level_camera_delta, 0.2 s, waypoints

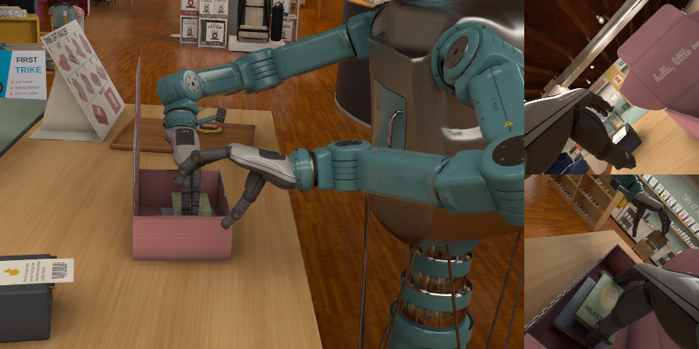R -110 480 1295, 1 100 -4, 17 -4 -99, 96, tips 14 -7 125, 21 106 124, 4 106 125. L -62 377 1031, -70 71 -6, 71 71 6, 85, tips 15 3 125, 21 -97 125, 4 -97 126. Base. Camera 1310, 2 31 95, 100 -6 0

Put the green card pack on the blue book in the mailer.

R500516500500500500487t500518503i499488503m501493500 L500500500500500500501t500501500i500500500m500500500
